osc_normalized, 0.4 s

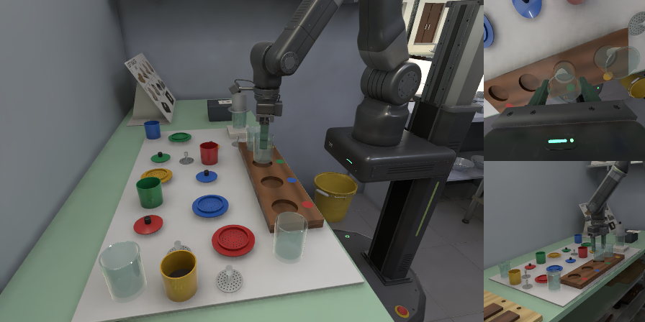R 438 26 109, 0 0 -100, -25 -97 0, 59. Base. Camera 620 716 409, -15 -87 -46, -99 16 1

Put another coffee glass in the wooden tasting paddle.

[0.005, -0.003, -0.113, 0.000, 0.000, 0.000, 0.10, 0.000, 0.000, 0.000]
